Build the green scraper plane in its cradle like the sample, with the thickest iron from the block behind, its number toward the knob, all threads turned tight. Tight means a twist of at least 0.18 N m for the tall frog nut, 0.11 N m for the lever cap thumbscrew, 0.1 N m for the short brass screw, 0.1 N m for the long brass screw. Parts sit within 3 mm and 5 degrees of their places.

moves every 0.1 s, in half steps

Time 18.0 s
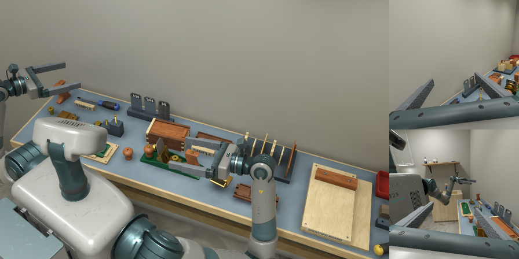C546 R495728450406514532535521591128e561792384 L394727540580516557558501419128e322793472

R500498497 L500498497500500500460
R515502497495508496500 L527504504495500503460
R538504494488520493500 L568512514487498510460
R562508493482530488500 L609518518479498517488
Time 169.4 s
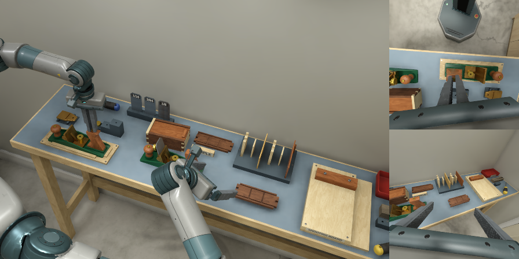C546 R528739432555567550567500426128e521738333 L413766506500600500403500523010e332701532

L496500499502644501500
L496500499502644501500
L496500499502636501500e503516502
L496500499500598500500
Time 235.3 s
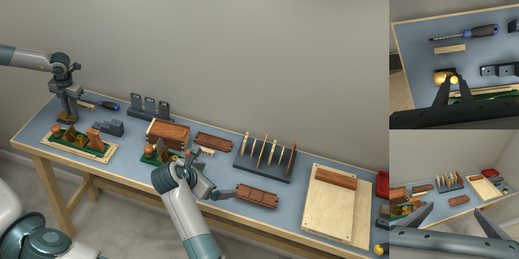C546 R527739432555567550567500426128e521738333 L381788547500600500591500458025e300701530

L498502499500646500500
L498502499500646500500
L498504499500644500500e503512502
L498504499500644500500
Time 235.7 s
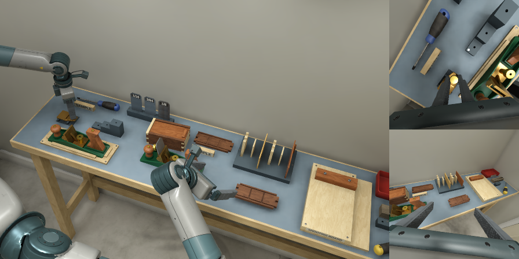C546 R527739432555567550567500426128e521738333 L381788547500600500531500405025e300703530

L498504499500646500500
L498504499500646500500e502508501
L498504499500646500500
L498504499500646500500
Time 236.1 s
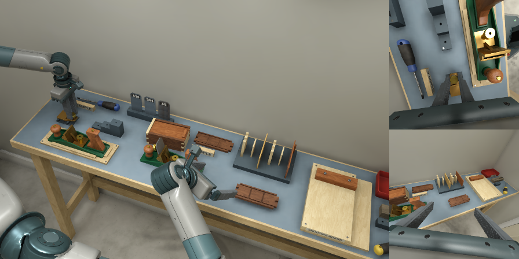C546 R527739432555567550567500426128e521738333 L381788547500600500452500412025e300704530

L498504499500646500500e503512502
L498504499500646500500
L498504499500646500500e502506501
L498504499500644500500
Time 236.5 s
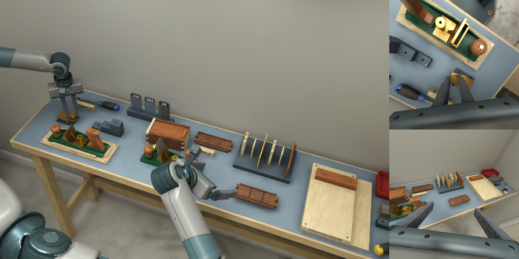C546 R527739432555567550567500426128e521738333 L381788547499600500406499466025e299705531

L498504499500644500500
L498504499500646500500e499512502
L498504499498638499500
L498504499498600499500
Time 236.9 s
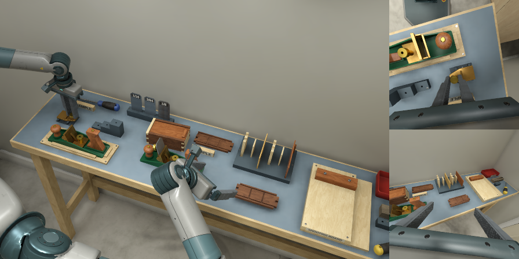C546 R527739432555567550567500426128e521738333 L381788547499600500415499553025e299706531

L498504499500556500500
hold
hold
hold
